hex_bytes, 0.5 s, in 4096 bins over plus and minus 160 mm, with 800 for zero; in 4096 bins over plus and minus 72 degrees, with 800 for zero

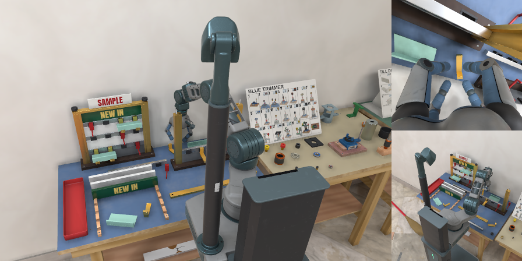R -78 995 1429, -11 99 3, -99 -11 7, 46, tips 0 -33 158, 32 0 157, 0 33 157, -33 0 157. Base. Camera 1096, 1 55 83, 100 -2 0

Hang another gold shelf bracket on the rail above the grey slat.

84F86996B8047F87F1B68800800800800800800800800800800800800800800800
